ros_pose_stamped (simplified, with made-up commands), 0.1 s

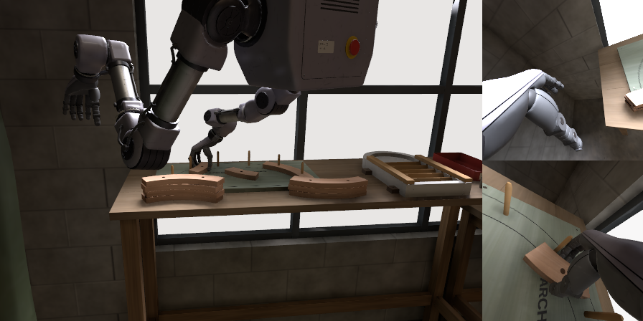R 668 -142 17, 0 0 -100, 83 55 0, 48, tips 15 11 124, 23 74 125, 5 74 125, -13 74 122, -34 74 110. L 529 328 291, 0 0 -100, -100 0 0, 96, tips 15 12 123, 26 -105 124, 5 -106 125, -16 -106 122, -40 -102 103. Base. Camera -592 664 493, 74 -60 -29, -63 -78 1
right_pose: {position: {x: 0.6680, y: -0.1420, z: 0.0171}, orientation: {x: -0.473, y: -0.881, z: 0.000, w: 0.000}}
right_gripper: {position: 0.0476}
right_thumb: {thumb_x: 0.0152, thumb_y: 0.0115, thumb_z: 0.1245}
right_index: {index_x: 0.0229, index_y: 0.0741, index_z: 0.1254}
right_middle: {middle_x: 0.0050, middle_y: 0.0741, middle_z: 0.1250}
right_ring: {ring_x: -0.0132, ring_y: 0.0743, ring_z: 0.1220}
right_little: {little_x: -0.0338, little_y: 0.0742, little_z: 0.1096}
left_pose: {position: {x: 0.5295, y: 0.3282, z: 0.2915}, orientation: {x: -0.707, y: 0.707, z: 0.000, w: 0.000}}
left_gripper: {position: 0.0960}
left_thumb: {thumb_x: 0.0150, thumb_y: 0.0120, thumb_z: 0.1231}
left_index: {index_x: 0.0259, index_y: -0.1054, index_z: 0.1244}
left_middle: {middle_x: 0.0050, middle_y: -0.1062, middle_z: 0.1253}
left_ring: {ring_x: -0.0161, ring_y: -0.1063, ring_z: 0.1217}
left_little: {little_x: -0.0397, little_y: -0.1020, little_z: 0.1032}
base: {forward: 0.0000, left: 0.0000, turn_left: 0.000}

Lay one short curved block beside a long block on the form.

right_pose: {position: {x: 0.6680, y: -0.1420, z: 0.0176}, orientation: {x: -0.473, y: -0.881, z: 0.000, w: 0.000}}
right_gripper: {position: 0.0298}
right_thumb: {thumb_x: 0.0172, thumb_y: 0.0429, thumb_z: 0.1175}
right_index: {index_x: 0.0214, index_y: 0.0573, index_z: 0.1213}
right_middle: {middle_x: 0.0050, middle_y: 0.0660, middle_z: 0.1230}
right_ring: {ring_x: -0.0132, ring_y: 0.0697, ring_z: 0.1209}
right_little: {little_x: -0.0328, little_y: 0.0693, little_z: 0.1096}
base: {forward: -0.0002, left: 0.0002, turn_left: 0.000}
